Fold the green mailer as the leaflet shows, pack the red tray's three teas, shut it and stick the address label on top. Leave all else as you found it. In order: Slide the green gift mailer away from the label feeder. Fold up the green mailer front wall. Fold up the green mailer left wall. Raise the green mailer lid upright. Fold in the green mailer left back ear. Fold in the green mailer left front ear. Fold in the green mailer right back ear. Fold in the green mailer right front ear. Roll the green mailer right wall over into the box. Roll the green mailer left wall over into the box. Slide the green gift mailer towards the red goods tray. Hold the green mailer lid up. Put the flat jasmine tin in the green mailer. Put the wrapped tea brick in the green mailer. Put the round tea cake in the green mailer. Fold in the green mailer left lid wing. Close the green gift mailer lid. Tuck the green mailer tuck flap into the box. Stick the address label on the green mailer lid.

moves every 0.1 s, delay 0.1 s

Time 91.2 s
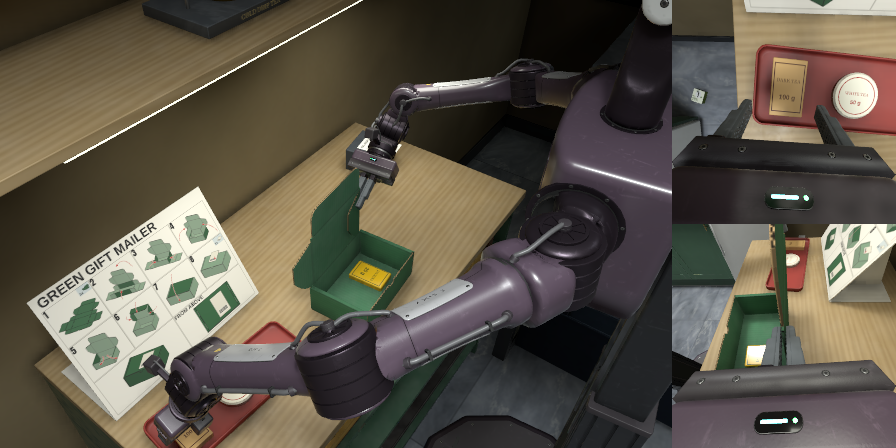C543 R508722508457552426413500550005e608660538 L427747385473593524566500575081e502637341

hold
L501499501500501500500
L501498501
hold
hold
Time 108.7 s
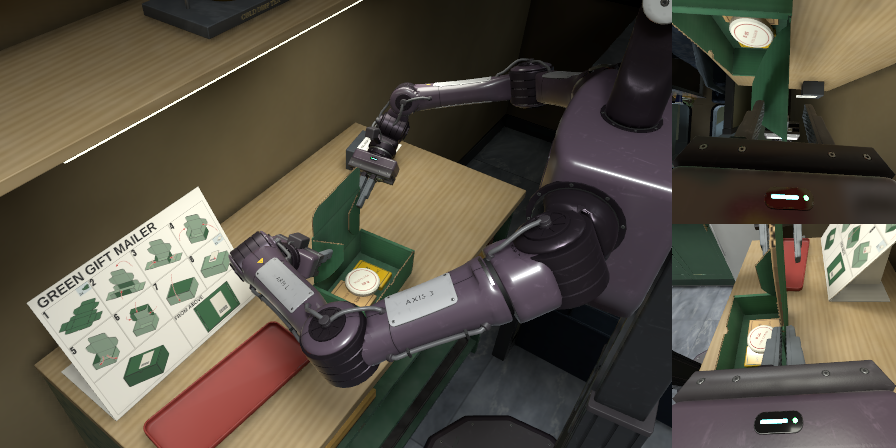C543 R508722509457551426413500550005e608659538 L488723474545552573416497554050e501659365

L501499500501500500460
L501499500500500500460
hold
L501499500500499500460
L501499500500499500472
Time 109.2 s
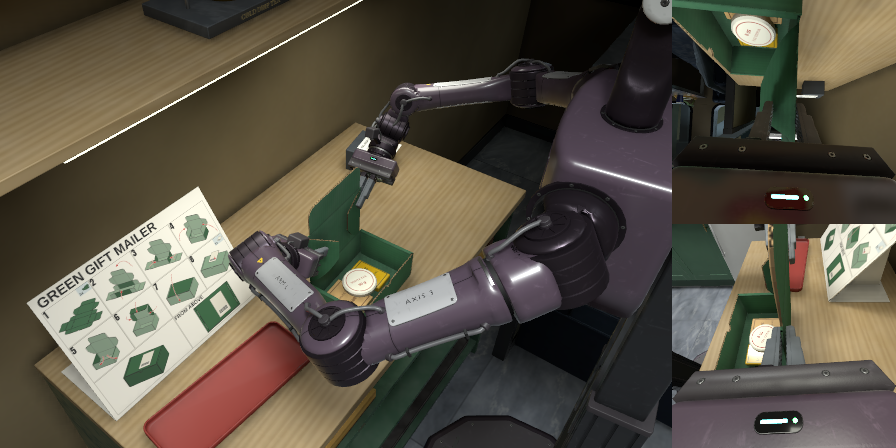C543 R508722508457551425413500549005e608660538 L487723474544552573416496554014e501660365

hold
hold
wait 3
L501500500
L502500500
hold
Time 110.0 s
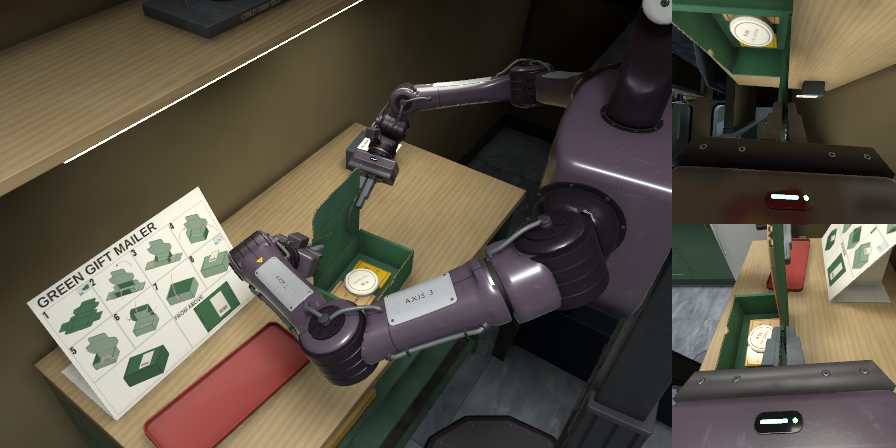C543 R508722508457551425413499549005e608659538 L488723474545552573416497554005e501659365

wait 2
R507500495504500506500 L507501497505500507500
R512501491508500513500 L513502493509500514500
R516502488510501516500 L516503490510499516500
R515503488510500516500 L516504491510499516500
R513504490510500515500 L514506492511499516500e511504475
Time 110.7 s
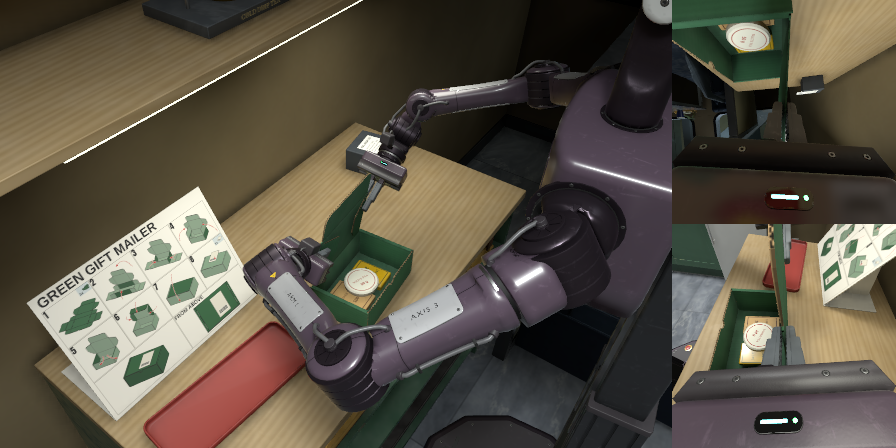C543 R513723505447551432416477548005e624661540 L493723471536550579419474553005e505662352

R512505490509500515500 L513507492511499516500
R512507490509500516500 L513508492511499516500
R512508490509500516500 L512510492511500515500
R512509490510500515500 L512511493510500515500
R511510491510500515500 L511512493510499516500
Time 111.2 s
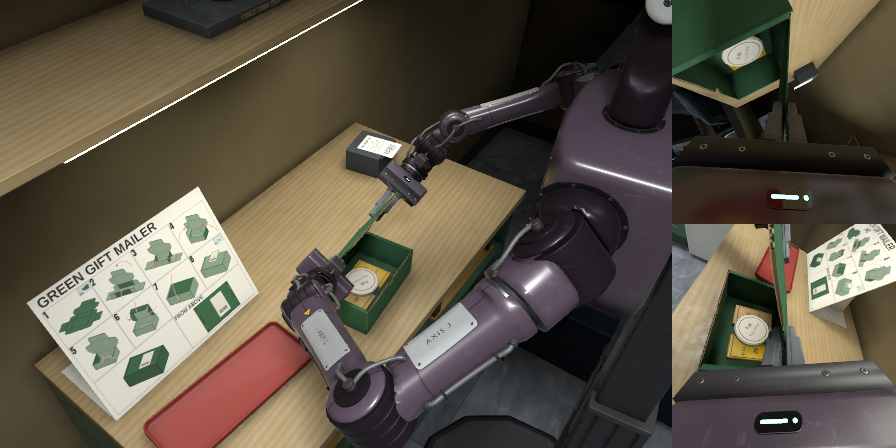C543 R520727501432545442428444540005e638661538 L499727467522542588432442544005e511664341

R510511491509500515500 L510512493511499516500
R509510491508500514525 L509512494510500514500
R506506494505500509500 L506508496506500509500
hold
hold
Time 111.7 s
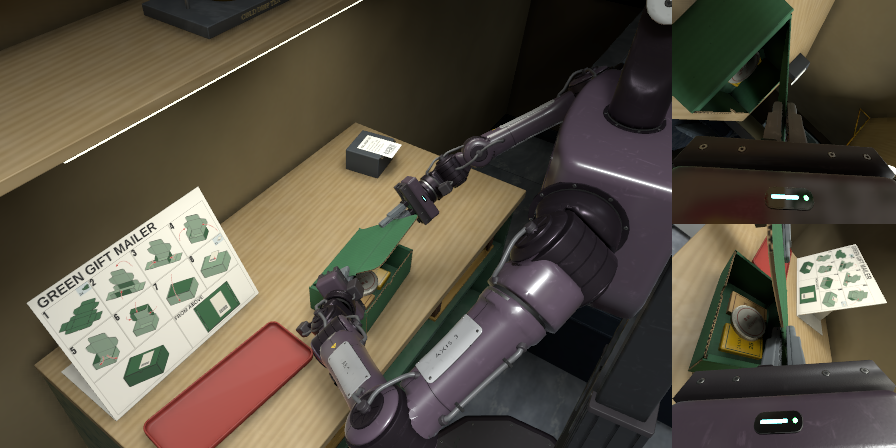C543 R524731498423537448443424531019e643663536 L503732465512533594448422534005e516667338

R500500499
hold
R500500499500499500520
hold
R501500499500500500500
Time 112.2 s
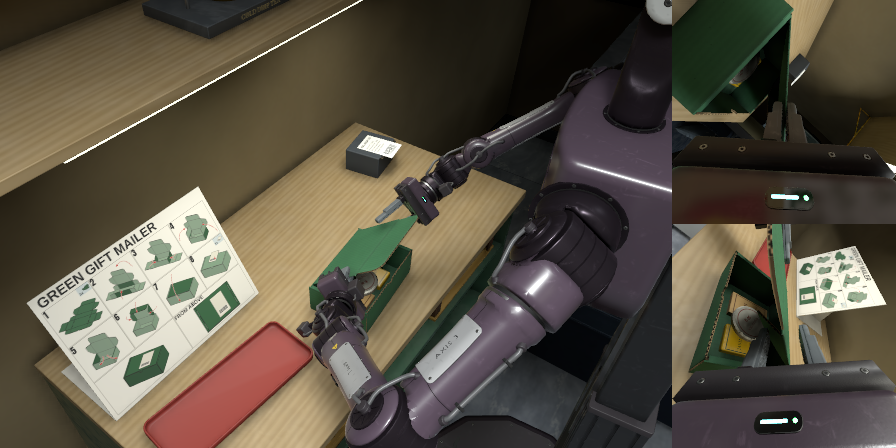C543 R524732498423537447443424530050e642663536 L503732465512533594448422534005e516667338

hold
R502499500
R506500505499502501500
R512502512497503503500
R516500519
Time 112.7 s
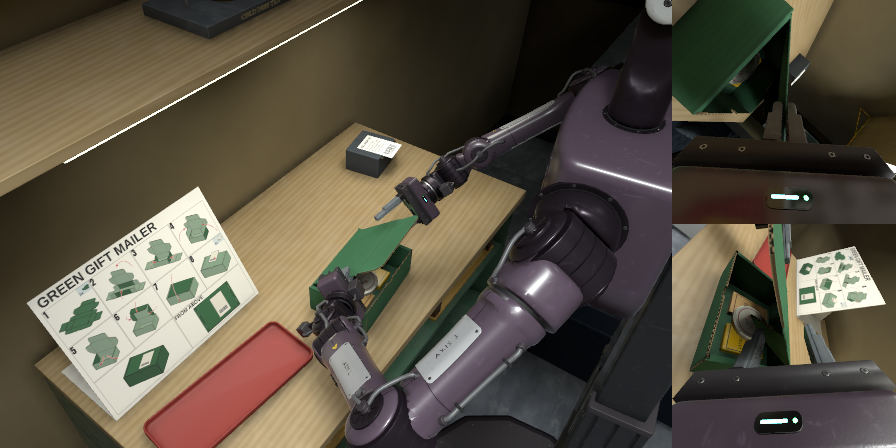C543 R526732500422535448444424533050e645662536 L503732465512533594448422534005e516667338

R518496521499502500460
R515488516498503493460
R512480507496503486460
R508471500495504480500
R507467494494505476460
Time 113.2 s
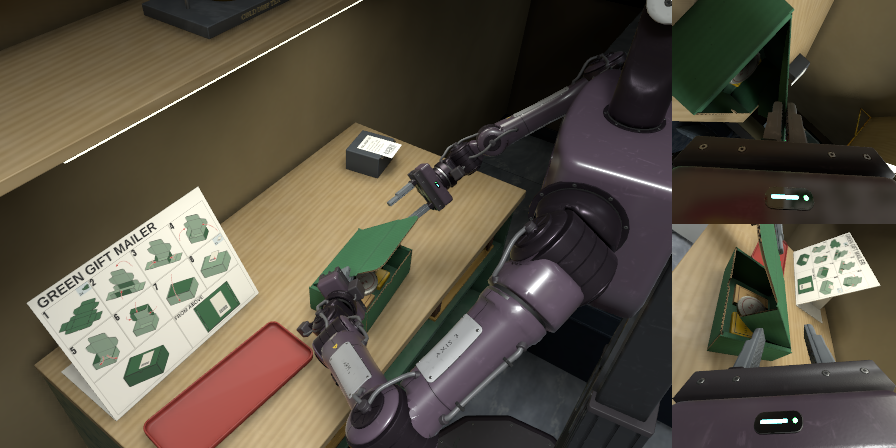C543 R534726508424543450436434540038e651650539 L504732465512533594448422534005e516667338

R504467488494505477469
R501470480495504482500
R495475465497502490500
R488481453500501496500
R483490447e475524501
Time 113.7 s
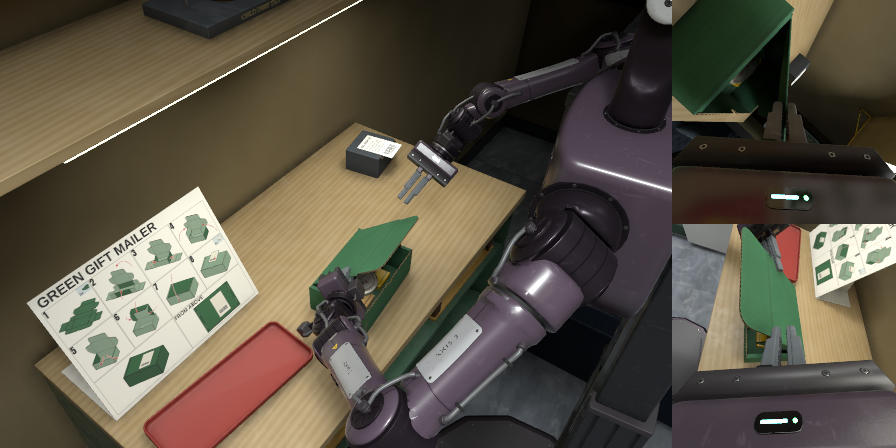C543 R533710496437561451423460550000e648648541 L504732465512533594448422534005e516667338

R479498447e468530499
R477504448
R478506451
R487503470
hold
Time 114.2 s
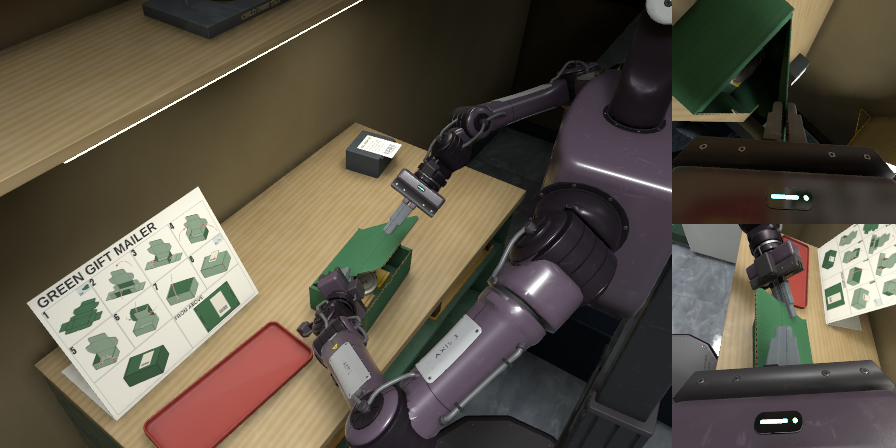C543 R522710468438561451423461550000e631664538 L503732465512533594448422534005e516667338

hold
R502500501
hold
hold
hold
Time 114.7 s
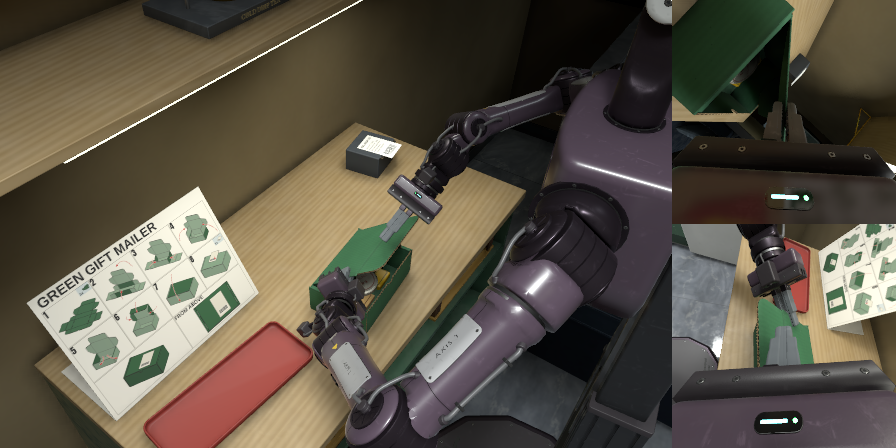C543 R521711468437561452423460550000e631664538 L504732465512533594448422534005e516667338

R501500500
hold
hold
R501500500
hold
R503502499500499500500
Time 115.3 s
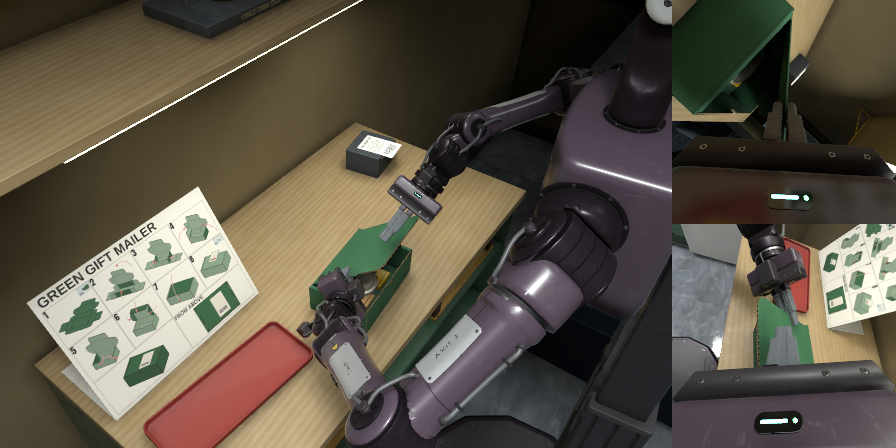C543 R522711468437561452423460550000e631664538 L503732465512533594448422534005e516667338

R507507499500498500500
R510510498
R510511496500499500500
R510511495
R509512495
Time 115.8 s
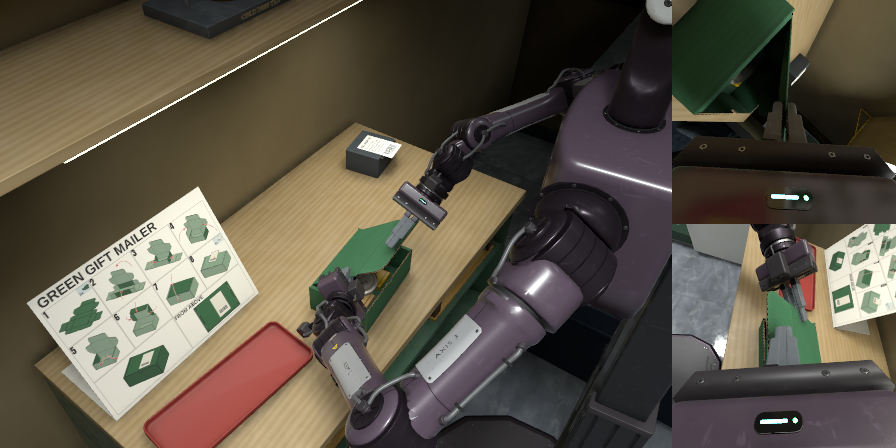C543 R526716467438561450422460548000e634664537 L504732465513533594448422534005e516668338

R508514495
R508515495
R506516497
R505517498
R503517499
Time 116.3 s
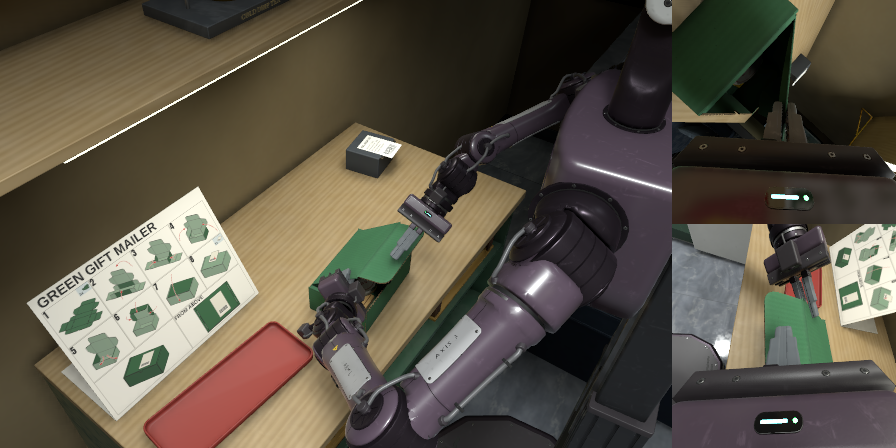C543 R528723465438561450422460548000e636667536 L504733464513533594449422535005e516668338

R502517500
R500517501
R498517502
R496516503
R494514504500500500500 L503497500
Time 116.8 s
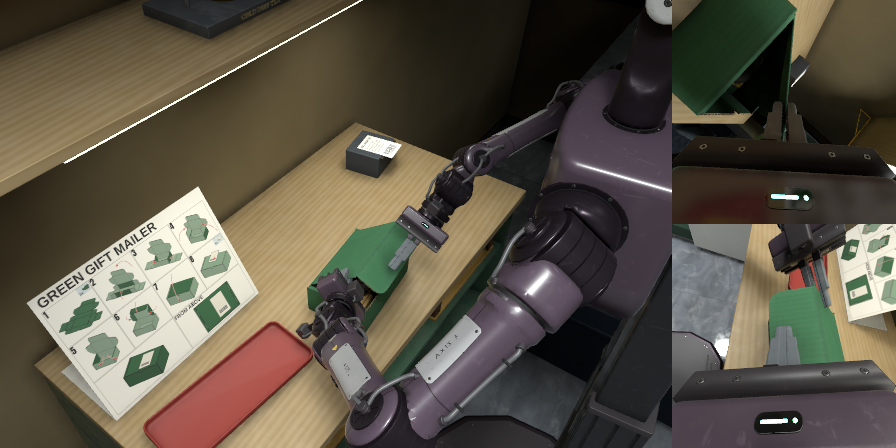C543 R526732466438561450422460548000e635670534 L503733464512533594448422534005e516668338

R493513505
R492512506
R493509505
hold
hold
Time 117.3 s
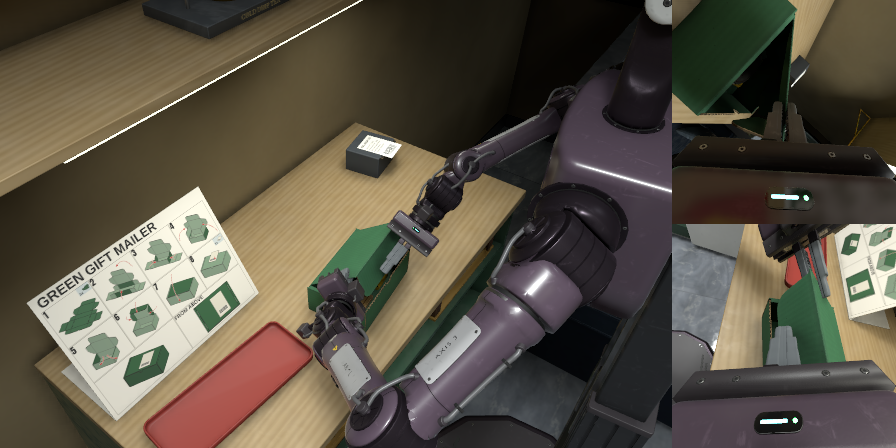C543 R523736468438560449422460548000e632672533 L503733464511533594448422534005e516668338

hold
R498505500 L504500499502500502500
R496508500 L505503498504500504500
R497510499 L505505498505501507500
R499511499 L506507498506501509500
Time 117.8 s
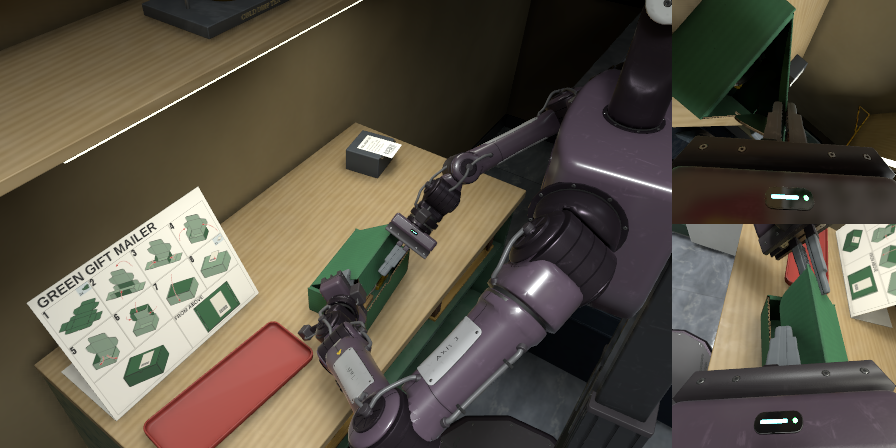C543 R522739469439561450422461548000e631674532 L504734464509530595453417530005e517669337

R500510499500500500500 L508508497506501509500
R500507499 L508508497506501509500
R501504498 L507509497506501508500
R502501498 L507509498505501507510
L506507498503501504507
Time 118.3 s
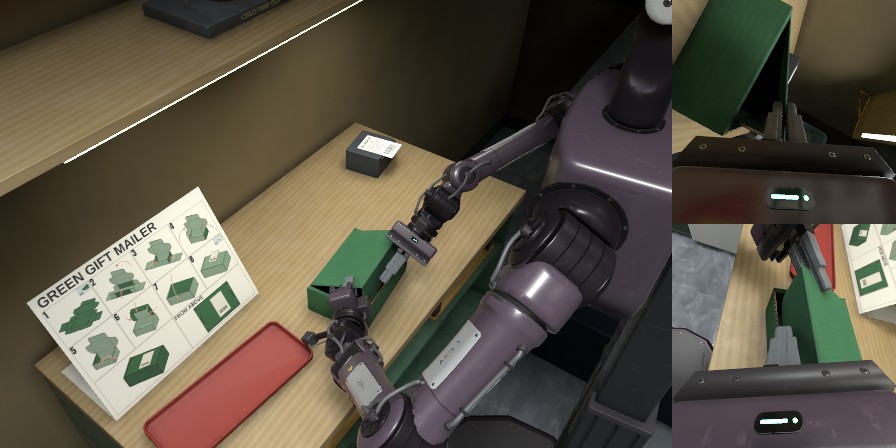C543 R523744468439561449421461548000e631675531 L506738463505521598468408521005e520673338

R499497500
hold
L502502499498501501506
L501502500491503505500
L499502500483506510518
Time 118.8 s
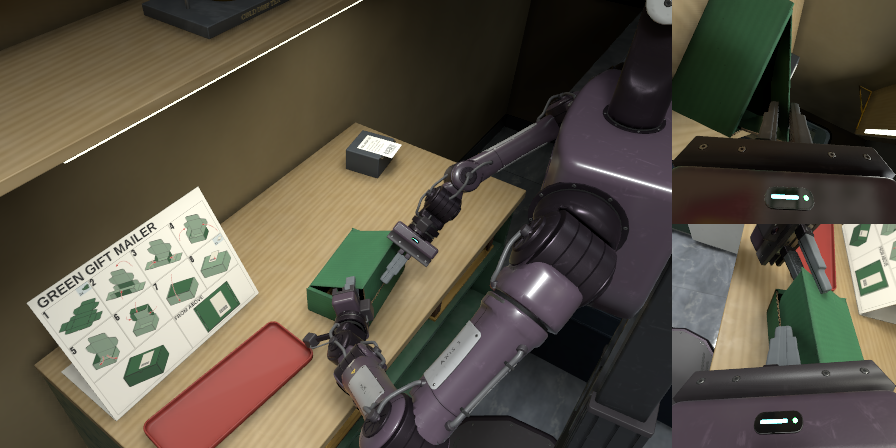C543 R523743468439561450421461548000e631675531 L506739463506525597472407526016e519672338

L499502498477509513500
L498502497475511515515
L499503495474512515500
L498501493475512514513e479481518
L498502492477511513500e480484522
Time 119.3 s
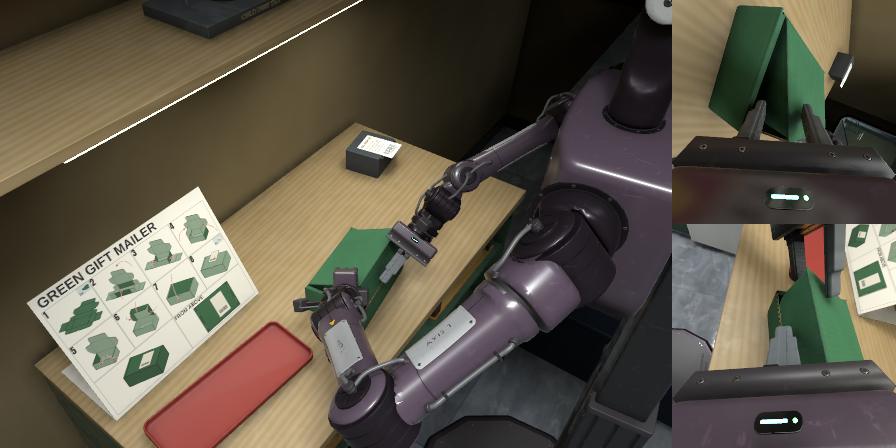C543 R523743468439561450422461548000e631675531 L505740461511567573506426567058e508660343

L497501493479509512500
L498502492482508510500
R503499498e497497502 L498502492487506508500
R513497493 L500504493493503506500
R523493491 L502507494499501505500
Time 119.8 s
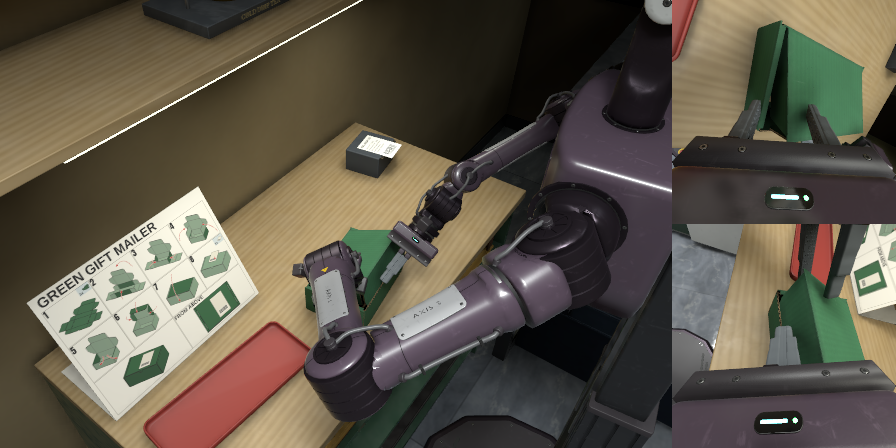C543 R526742466439561450422461548000e632674532 L503741458503586551527450582058e503656351

R528487506 L503507497503501506500
R527481527 L503508498504500507500
R525477542 L503510499505500509500
R524475548 L502512499507500511500
R523474549500499500500 L502512499507500512500
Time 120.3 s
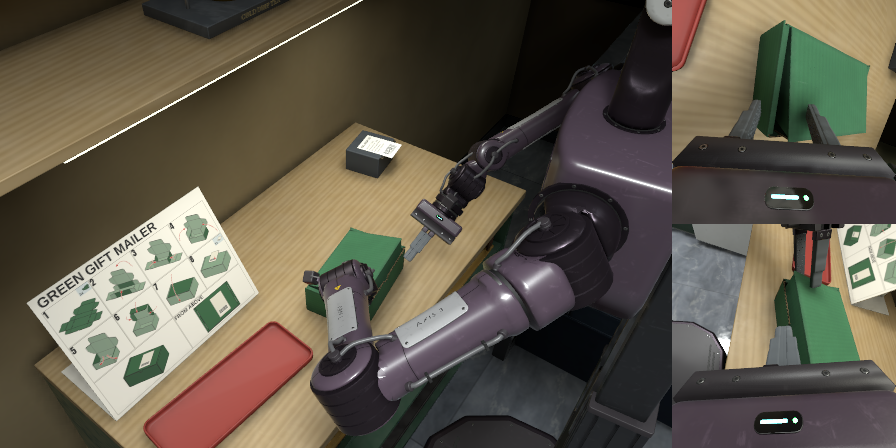C543 R539732482439561450422461548000e647656538 L504746457491581558535448578058e506659346

R521476545 L501511499507500511500
R513485527 L501511499507500510500
L500510499506500510500
L500506499504500506500
R500500498 L499498497
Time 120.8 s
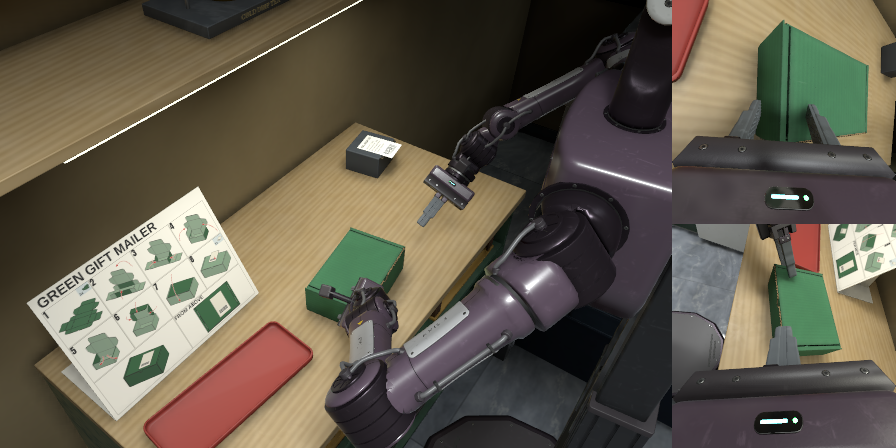C543 R545725495439561450421461548000e653645540 L504751457478572566545447572058e509664344

L495476491
L492457486
L495467488
hold
L500499500
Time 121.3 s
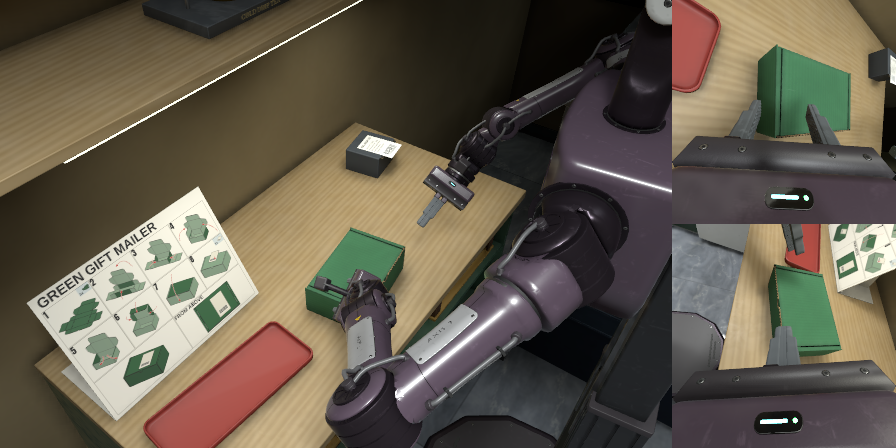C543 R545725495439561450421460547000e653645540 L502738453477571566545447572058e510656337

hold
hold
hold
L501499498
L500499498
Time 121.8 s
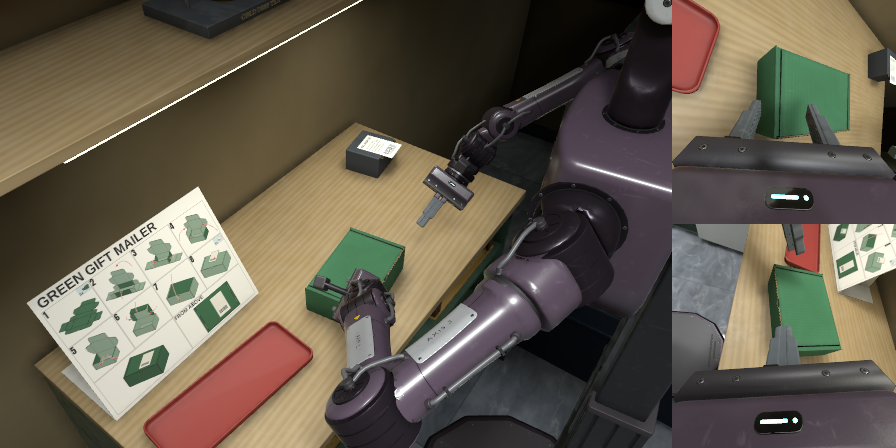C543 R545726495439561450421461547000e653645540 L501738453478571567545447572058e510656337

R501499499
hold
L500500499
hold
R502499513503502502522 L499498501499494495460
R503498537509505506500 L496496504496483486460
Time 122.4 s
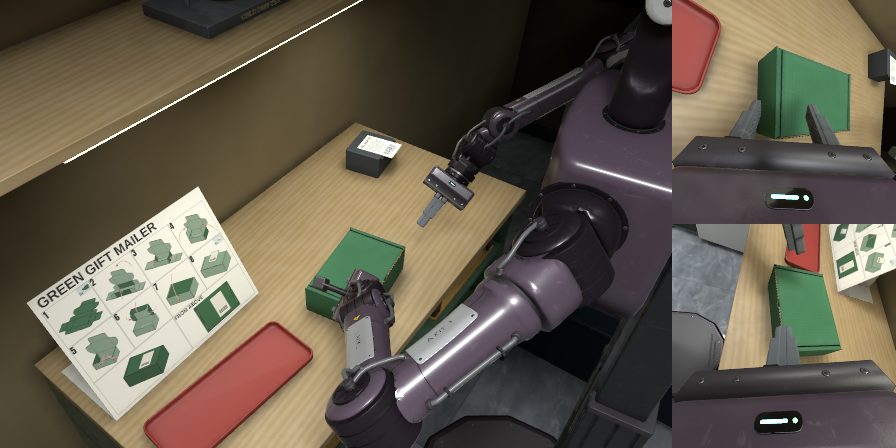C543 R545725497438561451422459548000e654644540 L501738453478572565540446574058e509656337

R504498554513507509500 L494494507495476480460e489501521
R504498560513508510500 L493493507495473478500e488501525
R504498560513508510500 L494493507494473477460
R504498558514508510500 L494493507494474477467
R504499557514508509500 L495492506494474477500
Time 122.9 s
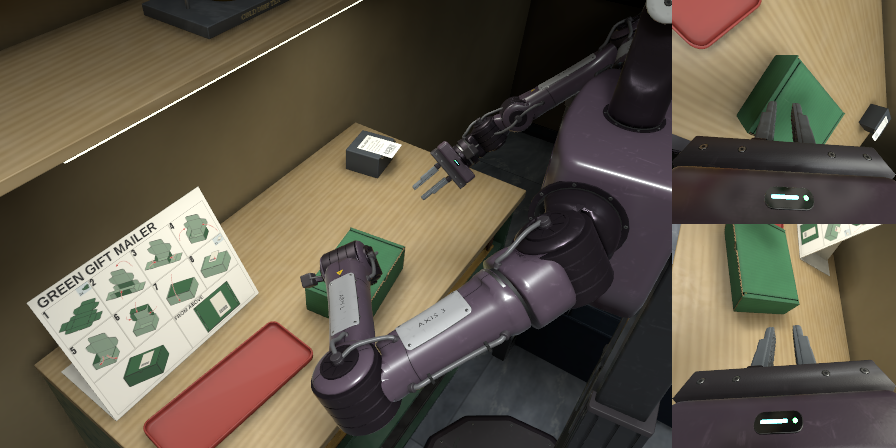C543 R547725530422558477439435544022e659633539 L497735458483587547478450584018e504658350

R504501557514508509500 L496493506494473477500
R505504556514508510500 L496493507494473477500
R505507556513508510500 L496492507495473477500
R504509556513508509500 L496492507495474478500
R504511554513508509500 L496492507494474478500
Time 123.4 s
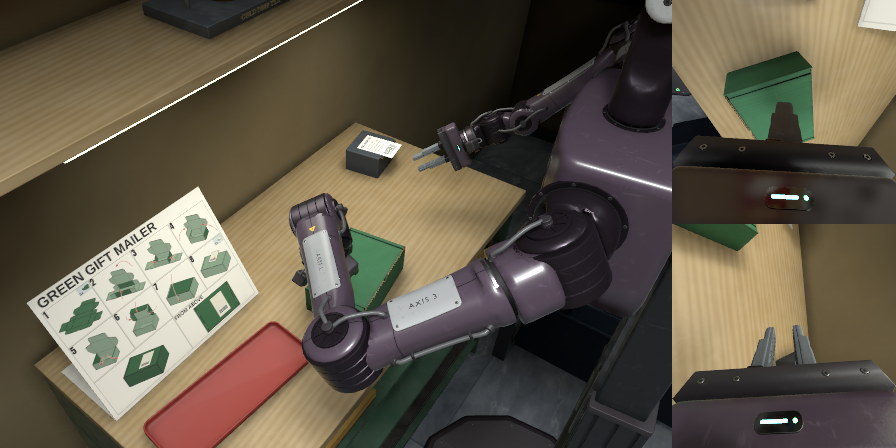C543 R550728565410544505460414530022e658639538 L494730463506594532419485557000e501660365

R505513554513508509500 L497493506496480483500
R505514554513508509500 L499496502498491492500
R505513553513508509500
R505513554513508510500
R504510541510507507500 L501500498
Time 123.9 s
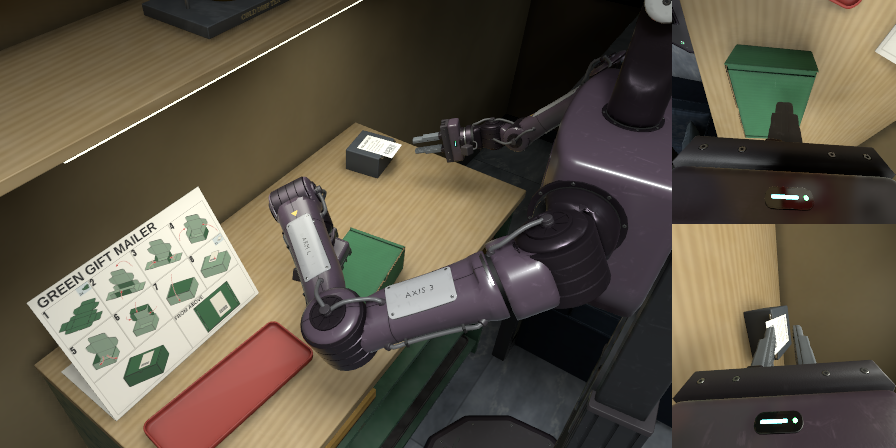C543 R553736594406526525477404514022e650660535 L493729464512594530411497546000e500660371

R501505517505504503500
hold
R500498498
hold
hold
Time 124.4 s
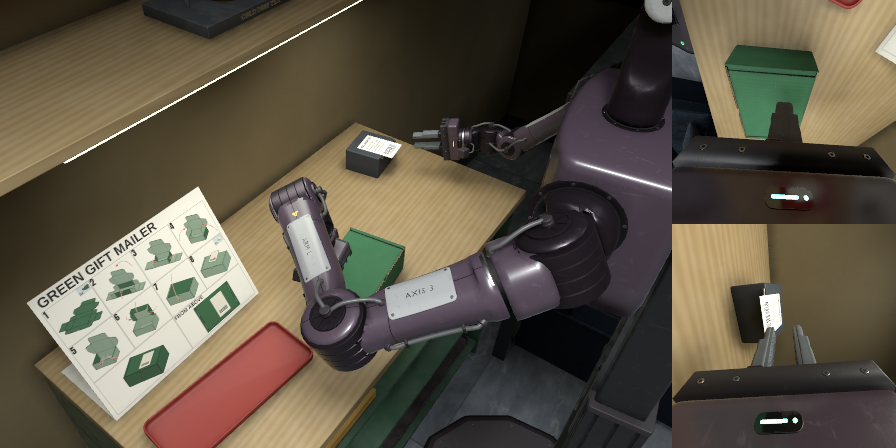C543 R553737598407522529480403510022e647665534 L493729464512594530412497547000e500660371

hold
R499499498 L499499499
hold
hold
hold
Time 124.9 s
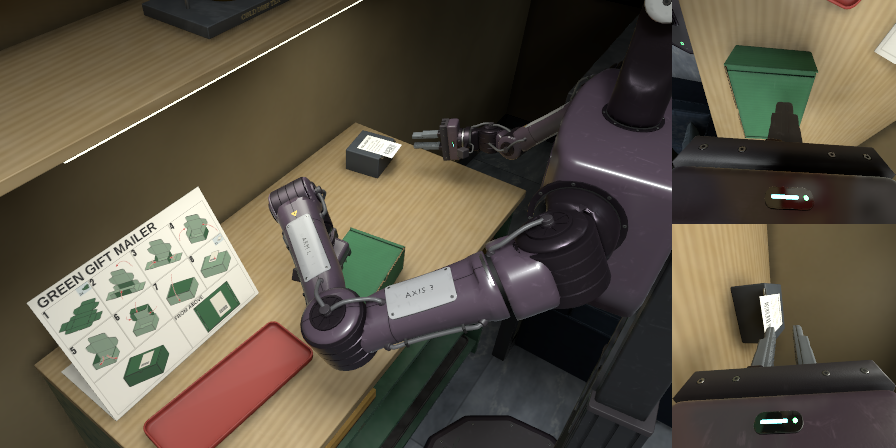C543 R553737598407522529480403510022e647665534 L493729464512594530412497547000e500660371

hold
R493510501
R485522504
R480524504
R481519504
R484511503
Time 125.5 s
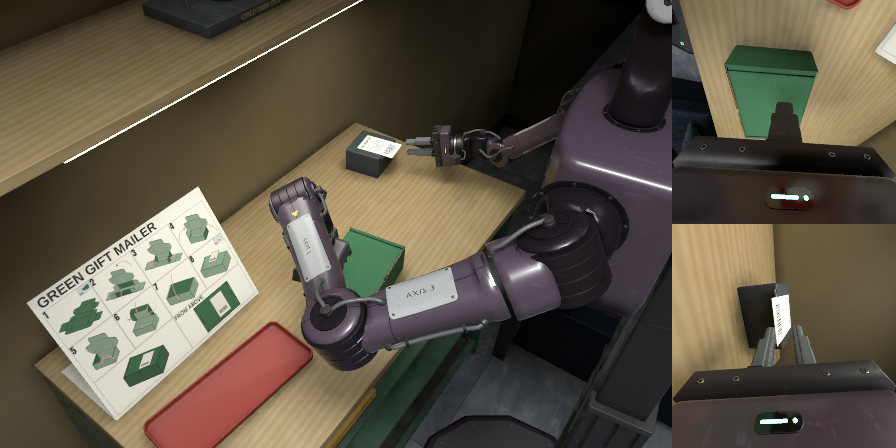C543 R546746600407522528480402510022e634676529 L493729464512594530412497547000e500660371

R487503503
R488499503
R489499502500500500478
R493498500
hold
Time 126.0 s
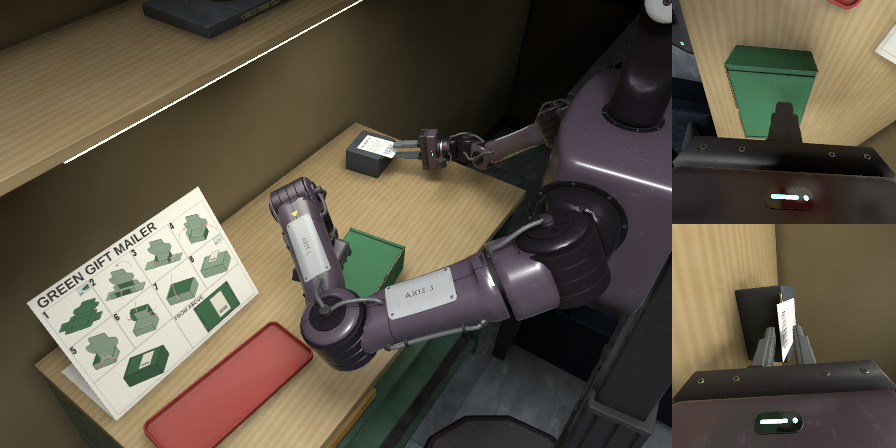C543 R539749603407522528481402510022e625679528 L493729464512594530412497547000e500660371

hold
hold
hold
hold
L500500499
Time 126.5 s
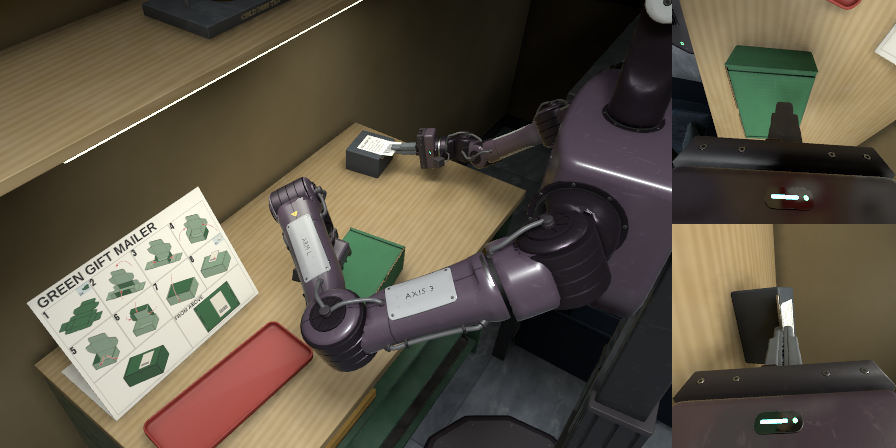C543 R538748603407521529481402510000e625679528 L493729464512594530412497547000e500660371

R501500498
R502495498498500497500
R503488498498500495500
R508480497498500496500e525475518
R514476495e526473516
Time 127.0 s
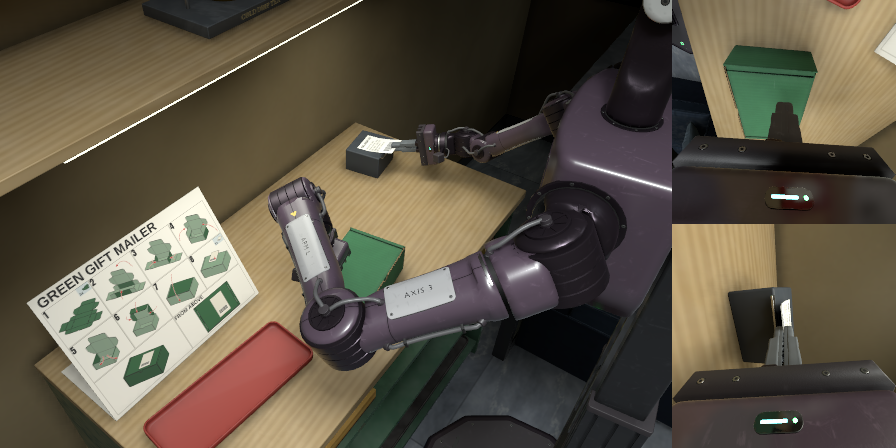C543 R539743603408526528476404513000e633671533 L493730464512594530412497547000e500660371

R520474492
R528476488
R537480484
R540484477
R526489467
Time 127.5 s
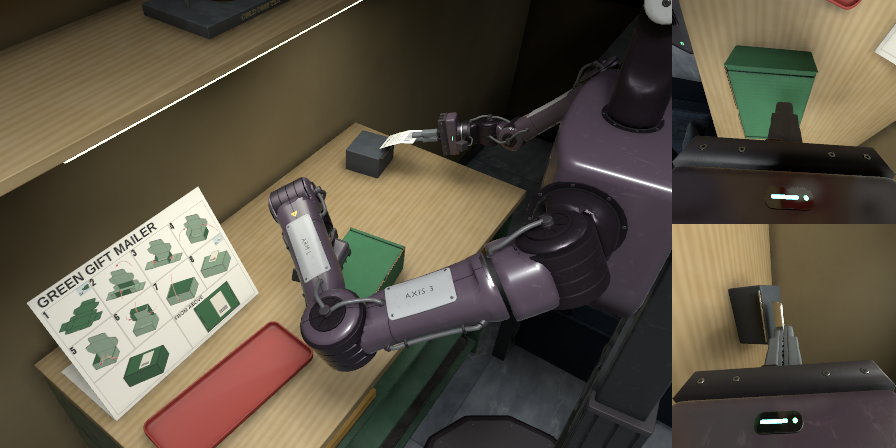C543 R556732595408527528476404513000e652655537 L493729464512594530412497547000e500660371

R507493457
R491497448
R482499444
R478499443
R479498442500500500500
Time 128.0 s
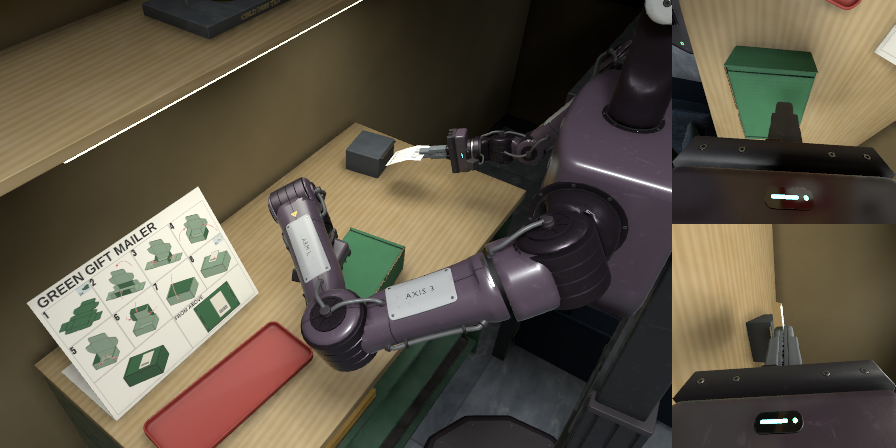C543 R552731567408527528476404513000e657649537 L493729464512594530412497547000e500660371

R480498442
R480499442
R480499442e490521496
R479499443
R478498443
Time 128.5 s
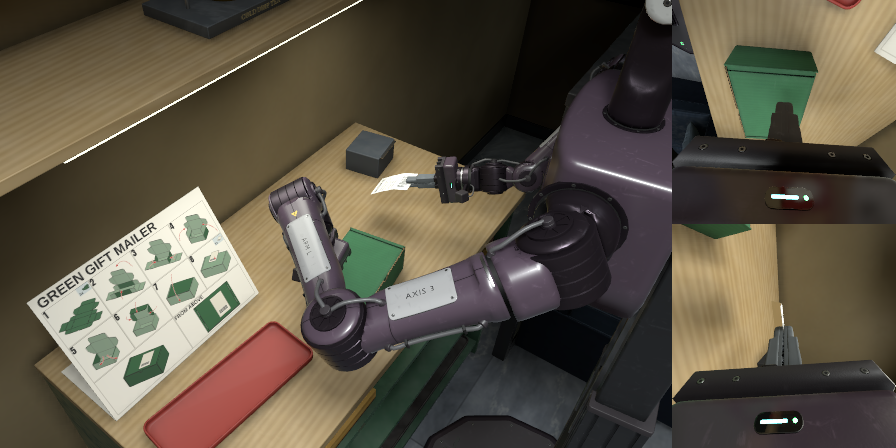C543 R540730536408527528476404513000e653659535 L493729464512594530412497547000e500660371

R480500442500500500500
R480499442
R480499443
R480499443
R479499442e476538473
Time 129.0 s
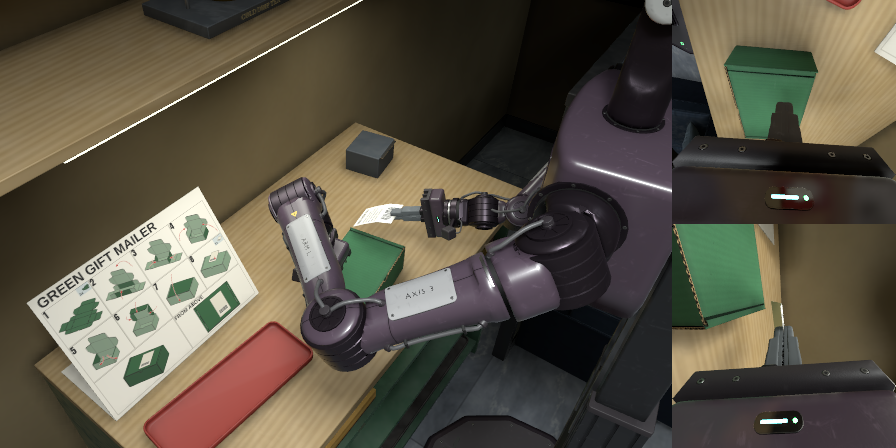C543 R528730504408527528476404513000e646679524 L493729464512594530412497547000e500660371

R479499443e474536469
R481498447e476532467
R490499467e485519478
R498499489e494506493
R501500500500500500500e498500500
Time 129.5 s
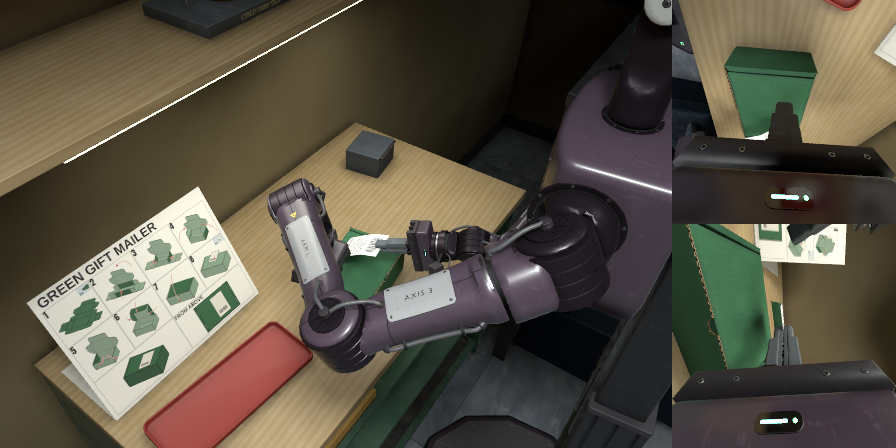C543 R520730483408527529476404513000e636692512 L493729463512594531412497547000e500660371

hold
R501501501
R501510499500501501500
R500519499501501501500 L503500502
R500521498501501502500 L515506518
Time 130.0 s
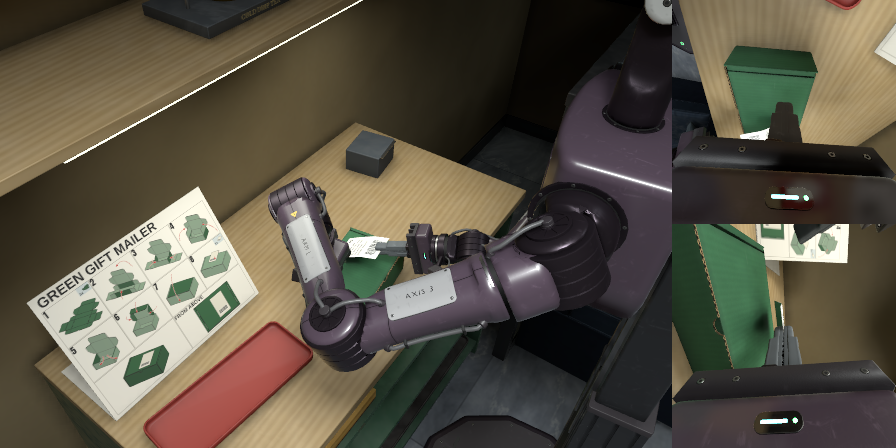C543 R520735483408526530477404513000e636693510 L493729464512594530412497547000e500660371

R501520499501501502500 L528513536e504507533
R502517500501500502500 L533516544500501500500e507508541
R503513501501500502500 L532515544e510508541
R503507500 L526516534
L517518521
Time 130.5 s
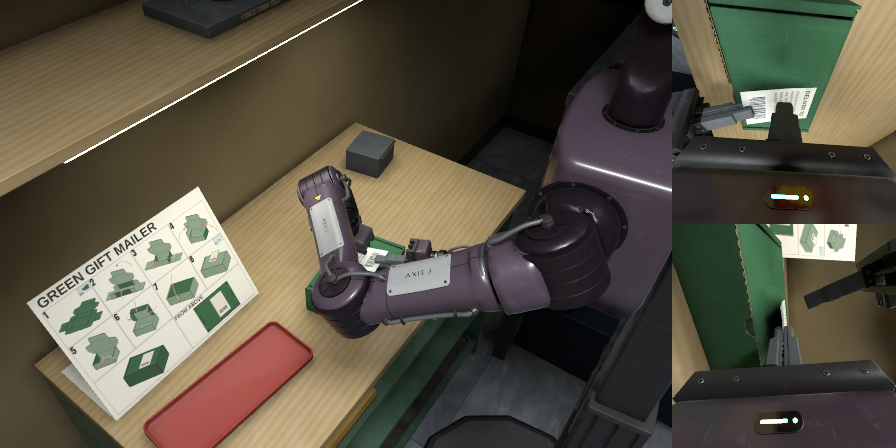C543 R520743483408522531480403511000e634695506 L509738485513594530412497547000e505664391

R500499498 L509519509
R500499498500500500512 L503519501
L500515498
L500510499
R500497499
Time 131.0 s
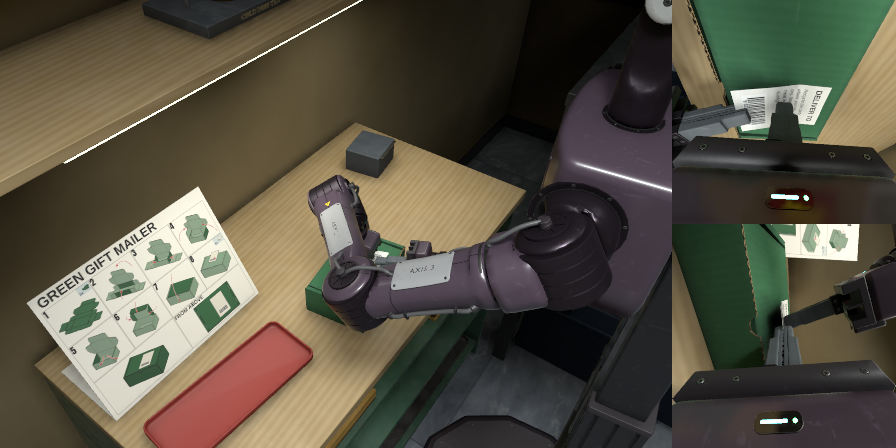C543 R520743483408523531480403511010e634695506 L511747488513594530412497547000e508668394

R502499499 L501503500
R510499497
R518497494 L501501499
R524492492
R527488494501500501528 L501501499500500500540
